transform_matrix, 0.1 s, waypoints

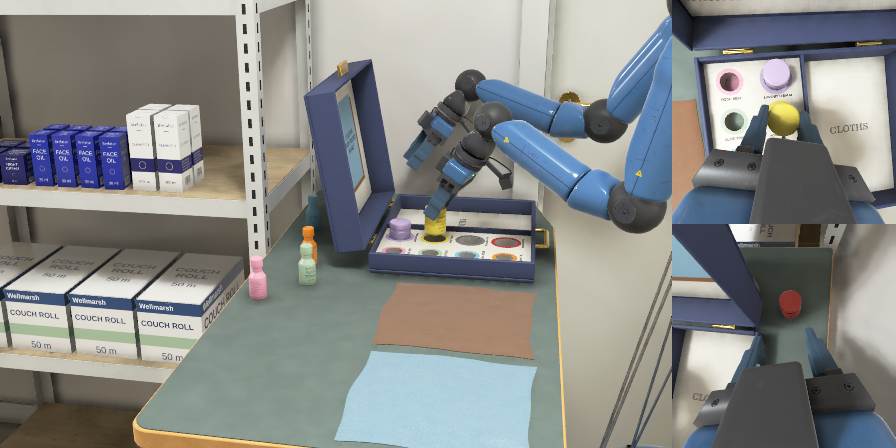R 715 -188 115, 55 29 -79, 47 -88 0, 58. L 552 98 99, 50 -2 -86, -4 -100 0, 43. Base. Camera 1 1694 661, 42 -85 -33, -90 -43 -2
right matrix: 0.696 0.466 0.546 0.715 0.368 -0.885 0.286 -0.188 0.616 0.002 -0.787 0.115; gripper: 0.058
left matrix: 0.864 -0.040 0.502 0.552 -0.035 -0.999 -0.019 0.098 0.502 -0.001 -0.865 0.099; gripper: 0.043
base: 0.000 0.000 0.000

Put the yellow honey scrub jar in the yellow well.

right matrix: 0.703 0.457 0.544 0.715 0.362 -0.889 0.280 -0.188 0.612 0.000 -0.791 0.115
left matrix: 0.863 -0.033 0.504 0.551 -0.027 -0.999 -0.019 0.100 0.504 0.003 -0.864 0.091; gripper: 0.040
